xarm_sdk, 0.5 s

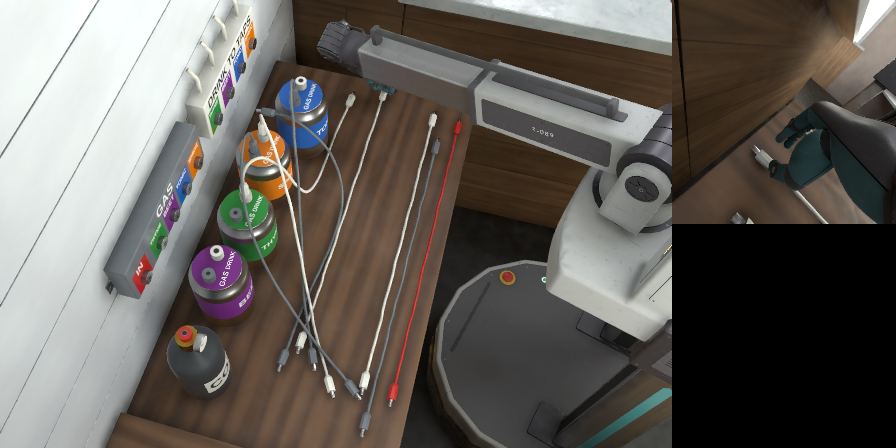R 671 -188 814, 1 -14 -99, -86 -50 6, 27, tips 15 26 122, 23 68 123, 6 69 123, -9 32 79, -18 32 70. Base. Camera 168 864 2155, 26 -42 -87, -85 -53 0
arm.set_servo_cartesian([671.1, -187.9, 813.7, 176.5, -7.4, -59.4])
arm.set_gripper_position(248)
arm.move_thumb(15.4, 26.2, 121.8)
arm.move_index(23.4, 68.1, 123.4)
arm.move_middle(6.3, 68.8, 122.9)
arm.move_ring(-8.7, 31.7, 78.5)
arm.move_little(-18.0, 32.2, 70.1)
base.move(0.0, 0.0, 0.0)

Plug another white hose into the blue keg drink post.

arm.set_servo_cartesian([677.2, -194.7, 776.8, 176.5, -7.4, -59.4])
arm.set_gripper_position(245)
arm.move_thumb(15.4, 26.1, 121.8)
arm.move_middle(6.2, 68.1, 122.9)
arm.move_ring(-8.7, 31.6, 78.1)
arm.move_little(-17.8, 32.5, 70.3)
base.move(0.2, -0.1, 0.0)
